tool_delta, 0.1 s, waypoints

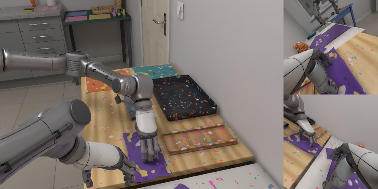R -107 494 446, -3 99 14, 97 0 22, 77, tips 11 4 134, 25 98 136, 6 98 135, -11 98 132. L -17 610 672, -2 100 -1, -22 1 98, 70, tips 12 -8 134, 25 -94 135, 7 -94 135, -11 -95 132. Base. Camera 1427, -2 49 87, 100 4 0

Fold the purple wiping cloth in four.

R499501500499500501501t500500500i500499500m500500500r500500500 L501500502501500499499t500501500i500500500m500500500r500499500
